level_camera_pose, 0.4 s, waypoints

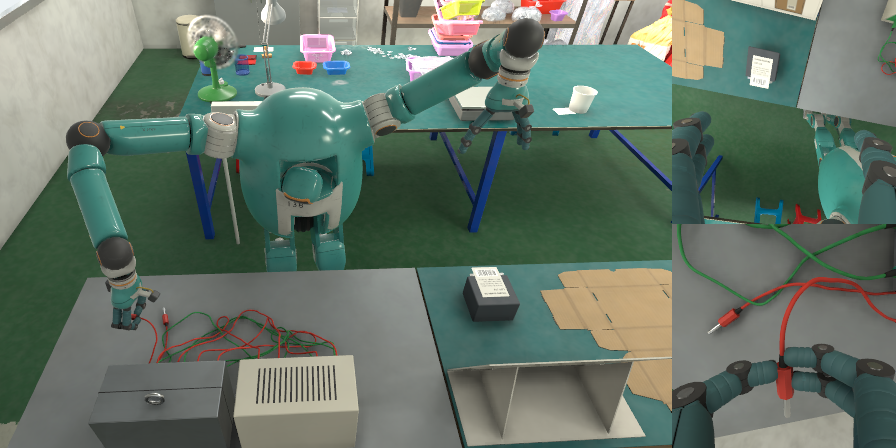R -486 943 718, -8 100 1, -17 -1 -98, 5, tips 0 -13 128, 12 8 129, -12 12 130. L 367 531 902, 0 100 0, -98 0 -21, 126, tips 0 75 145, 12 -74 147, -12 -74 147. Base. Camera 1052, 1 65 76, 100 -2 0
R378736429492600501483499402005t500500500i500500500m500500500 L592633475500600500402500479126t500500500i500500500m500500500 B500500500

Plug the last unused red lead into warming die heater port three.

R383733420494600494561499421000t500522482i500480487m500480487
